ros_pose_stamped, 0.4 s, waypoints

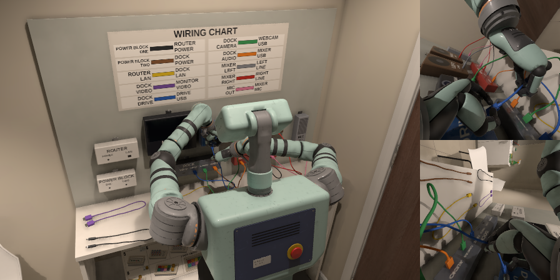R 551 -72 192, 73 0 -68, 0 100 0, 0, tips 12 42 104, 18 40 105, 4 40 104. L 607 -71 233, 24 18 -95, -5 98 18, 2, tips 14 -28 91, 15 -48 93, 5 -38 53. Base. Camera -511 346 921, 82 -30 -48, -34 -94 1
right_pose: {position: {x: 0.5508, y: -0.0722, z: 0.1924}, orientation: {x: -0.002, y: 0.916, z: 0.001, w: 0.401}}
right_gripper: {position: 0.0000}
right_thumb: {thumb_x: 0.0116, thumb_y: 0.0420, thumb_z: 0.1039}
right_index: {index_x: 0.0183, index_y: 0.0399, index_z: 0.1048}
right_middle: {middle_x: 0.0040, middle_y: 0.0403, middle_z: 0.1045}
left_pose: {position: {x: 0.6070, y: -0.0708, z: 0.2332}, orientation: {x: -0.016, y: 0.988, z: 0.092, w: 0.122}}
left_gripper: {position: 0.0024}
left_thumb: {thumb_x: 0.0139, thumb_y: -0.0279, thumb_z: 0.0913}
left_index: {index_x: 0.0153, index_y: -0.0480, index_z: 0.0926}
left_middle: {middle_x: 0.0054, middle_y: -0.0377, middle_z: 0.0529}
base: {forward: 0.0000, left: 0.0000, turn_left: 0.000}

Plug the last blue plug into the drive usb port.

right_pose: {position: {x: 0.5434, y: -0.0717, z: 0.2098}, orientation: {x: -0.002, y: 0.919, z: 0.000, w: 0.395}}
right_thumb: {thumb_x: 0.0191, thumb_y: 0.0781, thumb_z: 0.0805}
right_index: {index_x: 0.0139, index_y: 0.0151, index_z: 0.0892}
right_middle: {middle_x: 0.0042, middle_y: 0.0284, middle_z: 0.0971}
left_pose: {position: {x: 0.6066, y: -0.0710, z: 0.2356}, orientation: {x: -0.017, y: 0.987, z: 0.091, w: 0.128}}
left_gripper: {position: 0.0000}
left_thumb: {thumb_x: 0.0148, thumb_y: -0.0397, thumb_z: 0.0844}
left_index: {index_x: 0.0173, index_y: -0.0377, index_z: 0.0864}
left_middle: {middle_x: 0.0055, middle_y: -0.0377, middle_z: 0.0530}
base: {forward: 0.0000, left: 0.0001, turn_left: 0.000}
